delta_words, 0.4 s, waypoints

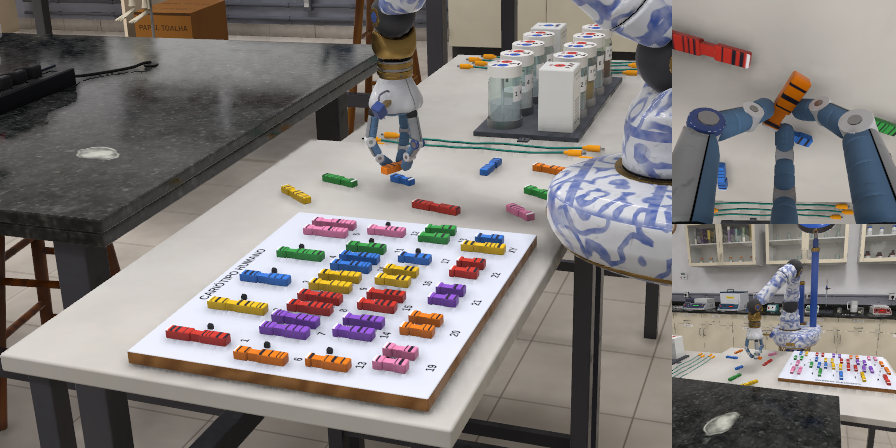R 75 585 1836, 0 100 2, -64 -2 77, 17, tips 0 -18 146, 14 8 146, -13 8 146. Base. Camera 1506, -2 35 93, 100 5 0

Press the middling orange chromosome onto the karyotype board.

R left 25 near 120 ccw 23 tipright 1 close 14t500504498i498496499m500497499 B500500500
